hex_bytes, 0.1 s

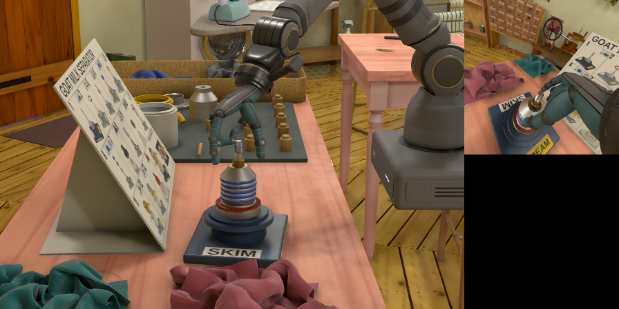R 8 374 1159, 16 91 -38, -92 0 -39, 43, tips 12 1 104, 12 78 105, 5 37 62. Base. Camera 1343, 0 31 95, 100 0 0

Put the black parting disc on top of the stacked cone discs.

8008008008008008007188017E980080C81F801800800832800800800
